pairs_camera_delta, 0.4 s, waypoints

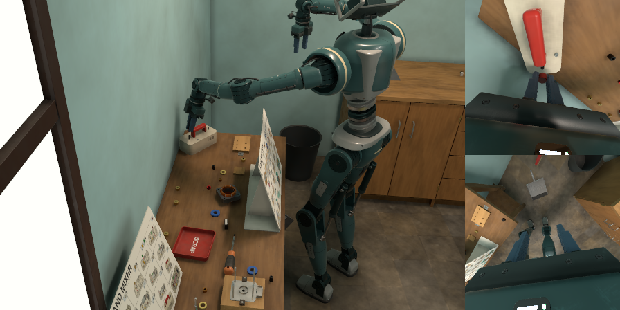R 323 -508 2352, -1 82 57, 67 -42 62, 56. L -191 -122 2219, -26 86 45, 44 52 -73, 17. Base. Camera 1275, 2 -82 -56

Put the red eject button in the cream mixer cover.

L: position x=-2 y=+4 z=+5 grip=-9
